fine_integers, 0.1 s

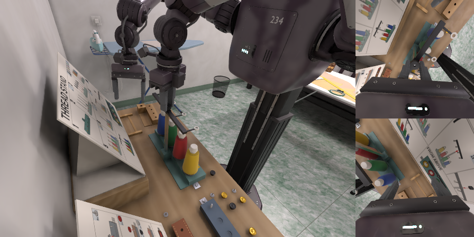R 503 -216 202, 13 23 -97, 87 -49 0, 89. L 431 -40 251, 0 0 -100, -90 -43 0, 24. Base. Camera 640 365 539, -42 -68 -60, -87 48 7
50338,-21584,20224,-25780,-15097,-3429,8900,43106,-3980,25062,26559,-16761,24,2440,0,0,0

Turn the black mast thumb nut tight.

50334,-21590,20262,-25777,-15096,-3432,8900,43064,-3955,24997,22069,-22345,-2,1878,-11,-3,2
